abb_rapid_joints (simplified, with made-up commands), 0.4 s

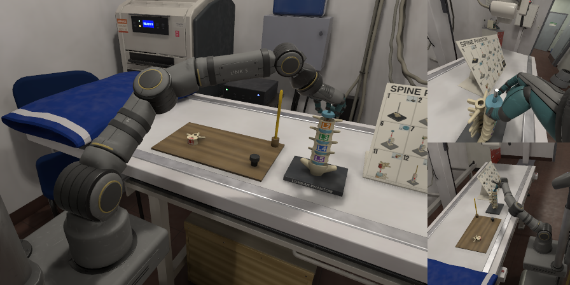R joints -5 54 -84 67 64 52 36, 554 -377 223, 56 1 -83, 0 -100 -1, 19, tips 13 17 104, 12 61 105, 6 37 54. Torso joints 404. Base. Camera -239 -436 515, 78 41 -47, 47 -88 1
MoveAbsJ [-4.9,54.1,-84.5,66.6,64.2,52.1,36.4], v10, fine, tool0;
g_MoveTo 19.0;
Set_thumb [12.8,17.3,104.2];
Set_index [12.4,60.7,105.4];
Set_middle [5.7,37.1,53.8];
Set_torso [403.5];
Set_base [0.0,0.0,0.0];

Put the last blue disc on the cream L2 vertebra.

MoveAbsJ [-5.7,54.5,-83.8,68.7,64.7,50.4,35.4], v30, fine, tool0;
g_MoveTo 3.8;
Set_thumb [12.8,19.9,103.7];
Set_index [12.9,57.3,104.9];
Set_middle [5.7,37.1,54.8];
Set_base [-0.2,0.0,0.0];
